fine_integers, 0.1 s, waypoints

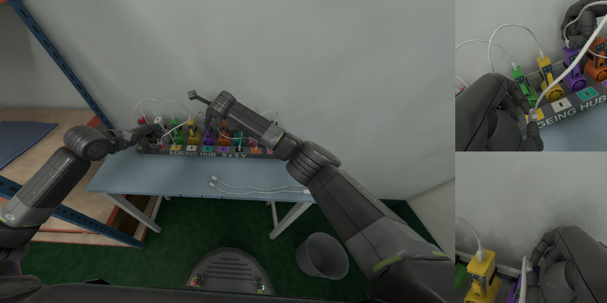R 642 133 153, 12 43 -90, 99 -6 11, 0, tips 17 37 106, 19 58 109, 6 45 62, -11 44 56, -22 42 51. L 472 279 158, 19 -37 -91, -98 0 -21, 4, tips 18 -33 106, 18 -60 108, 7 -45 62, -10 -42 56, -22 -41 51. Base. Camera 91 7 580, 65 3 -76, 5 -100 0
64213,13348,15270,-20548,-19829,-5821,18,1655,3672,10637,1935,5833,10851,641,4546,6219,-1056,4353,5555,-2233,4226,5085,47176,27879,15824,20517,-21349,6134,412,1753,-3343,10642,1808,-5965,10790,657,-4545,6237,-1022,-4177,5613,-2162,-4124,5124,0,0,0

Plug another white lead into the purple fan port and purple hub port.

64335,12735,14604,-21062,-19935,-3814,0,2003,5509,9452,2258,3933,9648,643,4549,6210,-1074,4376,5531,-2191,4230,5094,47222,27887,15866,20518,-21353,6127,0,1825,-4184,10252,1915,-5189,10409,659,-4554,6239,-1047,-4152,5666,-2096,-4048,5159,-16,84,1
